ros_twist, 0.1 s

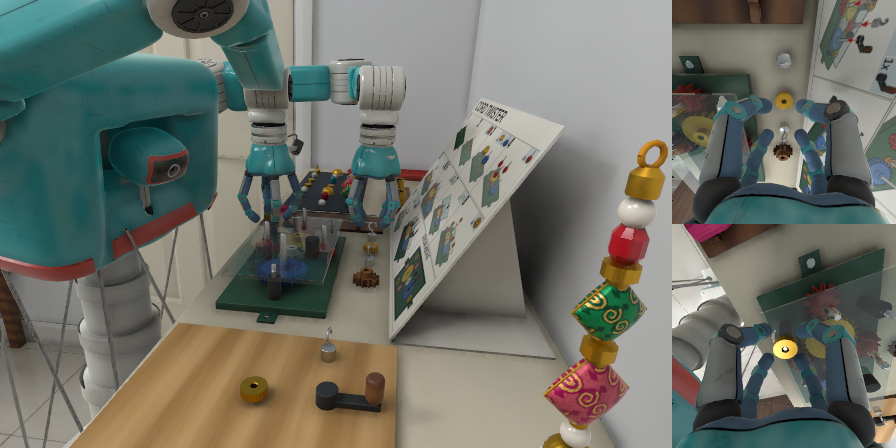R 295 68 64, 0 0 -100, 56 -83 0, 40, tips 0 -27 123, 26 0 123, 0 27 123, -26 0 123. L 469 109 68, 0 0 -100, 59 81 0, 40, tips 0 26 123, 27 0 124, 0 -27 124, -27 0 124. Base. Camera 595 -604 314, -24 91 -34, 96 27 3

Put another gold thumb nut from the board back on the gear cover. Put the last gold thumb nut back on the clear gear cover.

right_twist: {linear: {x: 0.000, y: 0.000, z: 0.060}, angular: {x: 0.00, y: 0.00, z: 0.00}}
right_gripper: {position: 0.040}
right_thumb: {thumb_x: 0.000, thumb_y: 0.000, thumb_z: 0.000}
right_index: {index_x: 0.000, index_y: 0.000, index_z: 0.000}
right_middle: {middle_x: 0.000, middle_y: 0.000, middle_z: 0.000}
right_ring: {ring_x: 0.000, ring_y: 0.000, ring_z: 0.000}
left_twist: {linear: {x: 0.000, y: 0.000, z: 0.000}, angular: {x: 0.00, y: 0.00, z: 0.00}}
left_gripper: {position: 0.039}
left_thumb: {thumb_x: 0.000, thumb_y: 0.000, thumb_z: 0.000}
left_index: {index_x: 0.000, index_y: 0.000, index_z: 0.000}
left_middle: {middle_x: 0.000, middle_y: 0.000, middle_z: 0.000}
left_ring: {ring_x: 0.000, ring_y: 0.000, ring_z: 0.000}
cmd_vel: {linear: {x: 0.000, y: 0.000}, angular: {z: 0.00}}
